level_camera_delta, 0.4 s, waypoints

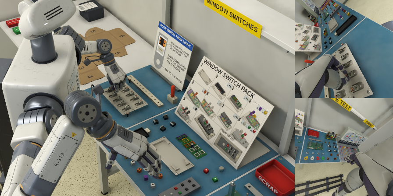R -37 847 782, 0 100 0, 100 0 -5, 96, tips 15 -12 123, 21 106 124, 4 106 125, -13 107 122, -28 104 102. L -153 1344 1731, -1 99 17, -63 -14 77, 1, tips 15 -34 124, 17 -57 125, 6 -44 71, -10 -40 63, -21 -39 57. Base. Camera 1392, 0 63 78, 100 0 0

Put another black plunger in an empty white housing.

R500500500 L501505499498500500499t501496499i500503499m500500501r500500501l500500500 B500500500
